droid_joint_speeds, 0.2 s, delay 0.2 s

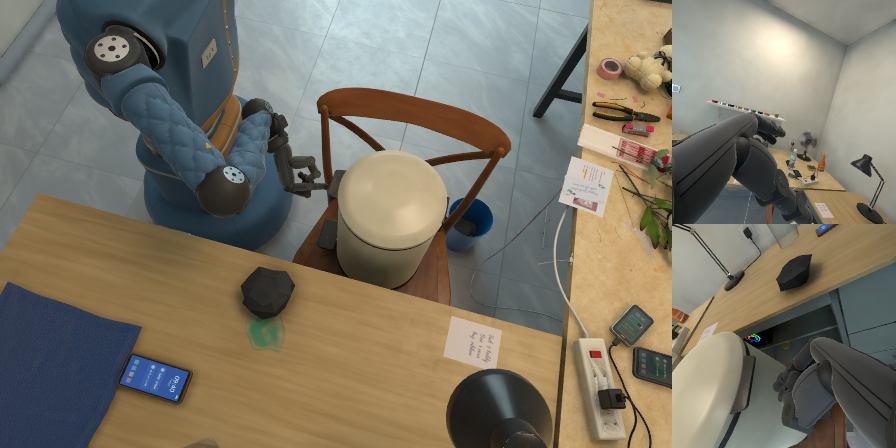R joints 98 37 -126 135 -156 108 58, 500 -235 759, 90 14 -42, -7 -89 -45, 0, tips 23 44 81, 24 48 124, 6 44 75, -13 41 67. L joints 105 35 -27 130 62 -90 102, 455 83 1272, 36 -83 -43, -90 -18 -40, 96, tips 17 13 122, 29 -106 124, 6 -107 125, -18 -107 121. Torso joints 206. Camera 667 -761 1756, -10 40 -91, 96 27 2

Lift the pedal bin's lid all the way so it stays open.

[0.15, 0.06, 0.11, 0.00, 0.14, -0.06, -0.14, 1.00, 0.000, 0.000, 0.000, 0.000, 0.000, 0.000, 0.000, 0.000, 0.000, 0.000, 0.000, 0.000, 0.00, 0.00, 0.00, 0.00, 0.00, 0.00, 0.00, 0.00, 0.000, 0.000, 0.000, 0.000, 0.000, 0.000, 0.000, 0.000, 0.000, 0.000, 0.000, 0.000, 0.000]
